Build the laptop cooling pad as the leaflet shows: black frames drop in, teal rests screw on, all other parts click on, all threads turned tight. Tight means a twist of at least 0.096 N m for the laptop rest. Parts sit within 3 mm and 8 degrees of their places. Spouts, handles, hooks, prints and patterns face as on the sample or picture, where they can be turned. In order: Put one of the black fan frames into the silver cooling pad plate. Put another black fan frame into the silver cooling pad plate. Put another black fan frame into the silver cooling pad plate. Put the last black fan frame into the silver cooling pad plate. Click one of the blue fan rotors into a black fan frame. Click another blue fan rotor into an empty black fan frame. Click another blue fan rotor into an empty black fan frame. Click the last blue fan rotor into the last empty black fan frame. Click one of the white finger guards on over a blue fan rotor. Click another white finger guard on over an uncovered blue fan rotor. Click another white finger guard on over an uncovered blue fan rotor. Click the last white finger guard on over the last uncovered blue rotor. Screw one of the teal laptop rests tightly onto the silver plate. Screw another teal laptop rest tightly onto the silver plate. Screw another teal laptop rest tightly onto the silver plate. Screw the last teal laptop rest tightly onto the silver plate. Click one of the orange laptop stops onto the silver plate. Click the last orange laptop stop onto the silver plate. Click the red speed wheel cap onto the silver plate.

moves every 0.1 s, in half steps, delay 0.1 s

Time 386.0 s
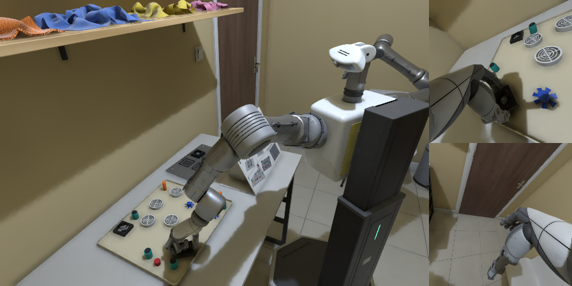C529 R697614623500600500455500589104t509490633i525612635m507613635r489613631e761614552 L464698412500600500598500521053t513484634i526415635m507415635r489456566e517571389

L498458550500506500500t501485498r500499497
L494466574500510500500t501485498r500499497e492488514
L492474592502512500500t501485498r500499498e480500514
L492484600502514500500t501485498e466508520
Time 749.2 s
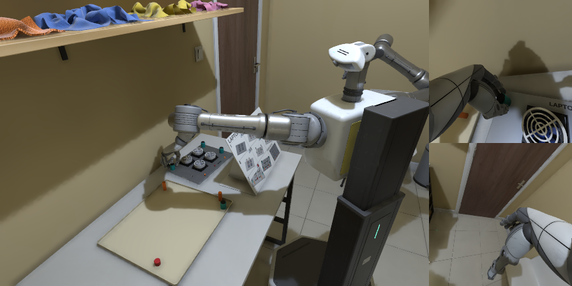C529 R697614623500600500455500589104t509490633i525612635m507613635r489613631e762615551 L435695543500600500599500513024t515470634i525431636m506429635r489456572e471599472

Li500502500m500501500
L502500498500508500500t501491498i500505498m500503499r500500498
L502500498500518500500t502482495i499508497m500506497r500500497
L502498496500534500500t502478493i498511496m500508496r500500497
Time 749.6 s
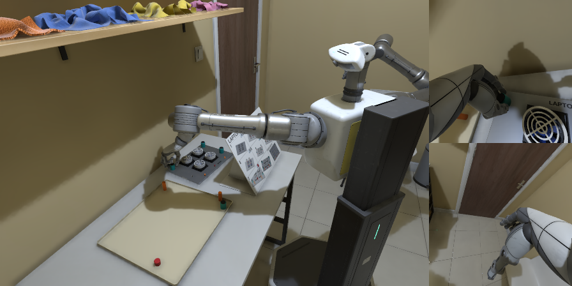C529 R697614623500600500455500589104t509490633i525612635m507613635r489613631e762615551 L435695543500600500600500509021t515469634i526432636m506432635r489456571e471599471

L500498496500548500500t502480493i498511496r500500497
L500498498500562500500t502480494i498513496m500509497r500500497e500488462
L498498496502570500500t502480494m500508497r500500497
L500498498502556500500t501480494r500500497
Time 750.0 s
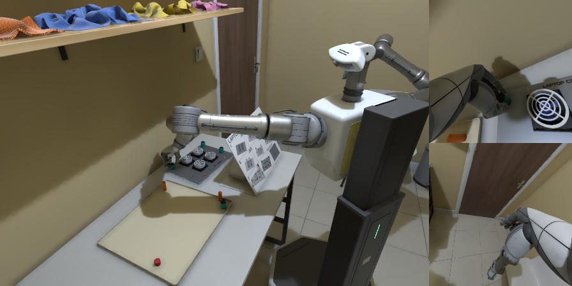C529 R697614623500600500455500589104t509490633i525612635m507613635r489613631e762615551 L435695542500600499596500471018t516467634i525432636m506434634r489456567e471597464

L500498500502534500500t502480494m500506498r500499497
L502498502502516500500t501480493i498515495m500504498r500499497
Lt501480493r500499497
Lt501480493r500499497
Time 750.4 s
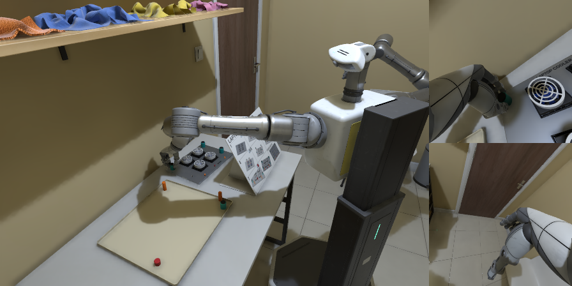C529 R697614623500600500455500589104t509490633i525612635m507613635r489613631e762614551 L435695542500600500587500450017t516467634i525431636m506436634r489455563e471596458

Lt501480494
Lt501485496i499511497m501502499
Lt500495499i500504499m500501500r500500501
Lt500501500i500499500m500499500
hold
Li500499500m500498500
